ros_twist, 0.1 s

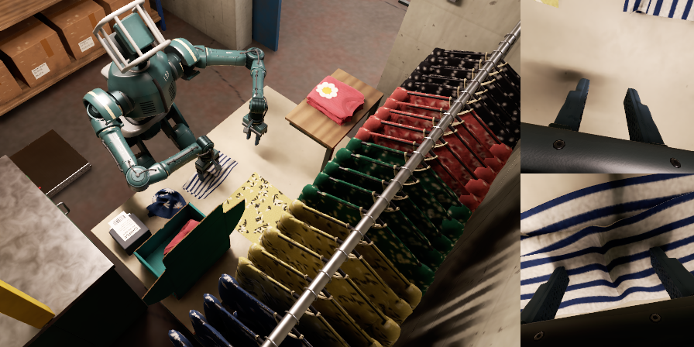R 397 -4 13, 0 0 -100, 9 -100 0, 92. L 459 224 93, 0 -13 -99, -100 -1 0, 40. Base. Camera 1176 -589 1501, -34 42 -84, 75 66 3

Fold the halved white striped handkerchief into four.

right_twist: {linear: {x: 0.000, y: 0.000, z: 0.000}, angular: {x: 0.00, y: 0.00, z: 0.00}}
right_gripper: {position: 0.092}
left_twist: {linear: {x: 0.000, y: 0.000, z: 0.000}, angular: {x: 0.00, y: 0.00, z: 0.00}}
left_gripper: {position: 0.040}
cmd_vel: {linear: {x: 0.000, y: 0.000}, angular: {z: 0.00}}
